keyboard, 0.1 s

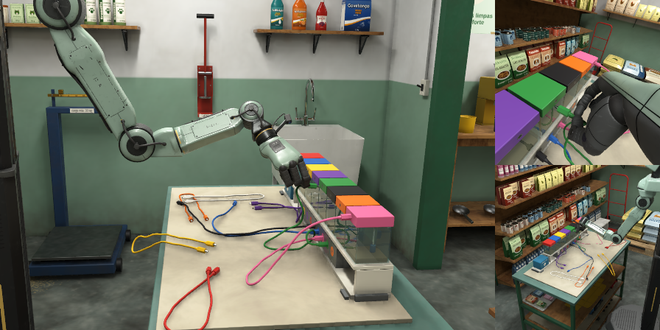R 164 400 1353, 40 91 7, 31 -6 -95, 0, tips 24 48 129, 26 65 132, 8 54 74, -14 52 66. Base. Camera 595, 0 24 97, 100 -2 0

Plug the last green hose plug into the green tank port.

> thumb -1 2 -2 index 0 -1 -2
